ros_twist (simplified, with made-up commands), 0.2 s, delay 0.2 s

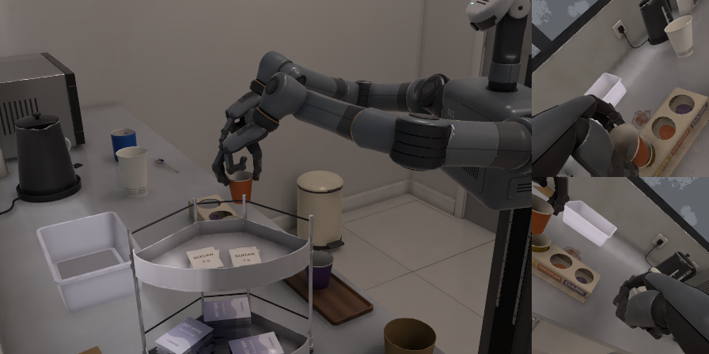R 610 -312 162, 1 0 -100, 99 17 1, 0, tips 36 77 94, 30 110 120, 6 40 64, -13 38 59. L 653 -44 172, -1 1 -100, -100 1 1, 53, tips 17 -11 124, 27 -82 125, 6 -81 124, -13 -41 65. Base. Camera 797 1165 688, -15 -91 -39, -98 18 -2

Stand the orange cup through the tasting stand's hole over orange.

right_twist: {linear: {x: 0.000, y: 0.000, z: 0.000}, angular: {x: 0.00, y: 0.00, z: 0.00}}
right_gripper: {position: 0.000}
right_thumb: {thumb_x: 0.000, thumb_y: 0.000, thumb_z: 0.000}
right_index: {index_x: 0.000, index_y: 0.000, index_z: 0.000}
right_middle: {middle_x: 0.000, middle_y: 0.000, middle_z: 0.000}
right_ring: {ring_x: 0.000, ring_y: 0.000, ring_z: 0.000}
left_twist: {linear: {x: 0.066, y: -0.098, z: -0.117}, angular: {x: 0.00, y: 0.00, z: 0.00}}
left_gripper: {position: 0.052}
left_thumb: {thumb_x: 0.000, thumb_y: 0.000, thumb_z: 0.000}
left_index: {index_x: 0.000, index_y: 0.000, index_z: 0.000}
left_middle: {middle_x: 0.000, middle_y: 0.000, middle_z: 0.000}
left_ring: {ring_x: 0.000, ring_y: 0.000, ring_z: 0.000}
cmd_vel: {linear: {x: 0.000, y: 0.000}, angular: {z: 0.00}}
